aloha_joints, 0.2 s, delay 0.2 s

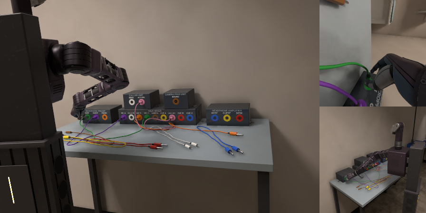R joints 71 16 -106 89 5 -44 25, 580 69 47, 75 -19 -64, 25 97 0, 12, tips 13 22 104, 12 57 105, 5 37 60, -8 34 52, -18 33 48. Torso joints 646. Base. Camera -843 -547 363, 97 12 -19, 10 -99 -8
[1.243, 0.286, -1.845, 1.546, 0.081, -0.775, 0.436, 0.15, 0.013, 0.022, 0.104, 0.012, 0.057, 0.105, 0.005, 0.037, 0.060, -0.008, 0.034, 0.052, -0.018, 0.033, 0.048, 0.646, 0.000, 0.000, 0.000]

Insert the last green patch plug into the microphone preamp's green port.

[1.226, 0.292, -1.839, 1.578, 0.049, -0.810, 0.446, 0.14, 0.014, 0.023, 0.104, 0.013, 0.056, 0.105, 0.005, 0.037, 0.062, -0.008, 0.034, 0.055, -0.018, 0.033, 0.049, 0.646, 0.000, 0.000, 0.000]
